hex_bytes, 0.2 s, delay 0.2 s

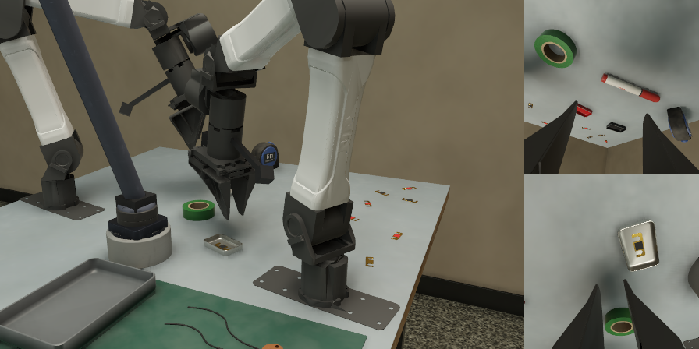R -47 323 798, -11 98 16, -78 2 -62, 28. L -142 249 1004, 44 90 -2, 0 2 100, 75. Camera 1173, 0 31 95, 100 0 0

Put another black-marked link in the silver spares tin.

7E256C7FD7FC82583A9E3800800800800800800000
